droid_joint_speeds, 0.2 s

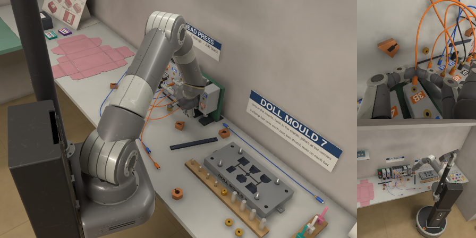R joints -49 56 -6 94 -87 -27 49, 490 549 87, 7 54 -84, -28 82 51, 0, tips 0 -14 159, 30 126 156, 0 7 161, -30 123 159. Torso joints 867. Base. Camera -22 -604 1107, 30 69 -66, 94 -35 6

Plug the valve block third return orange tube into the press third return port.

[-0.01, 0.04, -0.04, -0.08, -0.07, -0.01, 0.02, 1.00, 0.000, 0.000, 0.000, 0.000, 0.000, 0.000, 0.000, 0.000, 0.000, 0.000, 0.000, 0.000, 0.000, 0.000, 0.000, 0.00]
